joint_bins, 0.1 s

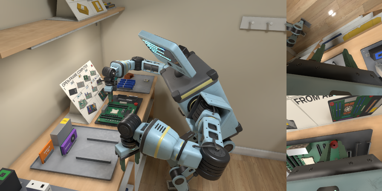R joints 122 45 -85 96 -90 95 -114, 550 -247 48, 0 0 -100, -26 -97 0, 24. L joints 142 74 -97 109 -81 99 -27, 459 411 112, 1 0 -100, 89 46 1, 58. Torso joints 317. Base. Camera 492 1002 786, -12 -86 -50, -99 13 2

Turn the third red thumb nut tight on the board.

127 128 129 128 127 129 172 0 128 128 128 128 128 128 128 133 128 128 128 128
